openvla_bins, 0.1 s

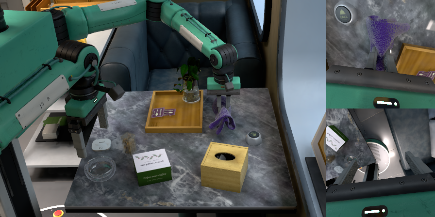R -166 69 1032, 8 84 53, -31 52 -79, 110. L 214 4 1531, 8 84 53, -99 2 12, 16. Camera 1683, -8 -84 -53

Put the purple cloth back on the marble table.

128 128 128 128 128 128 255 128 128 128 128 128 128 20
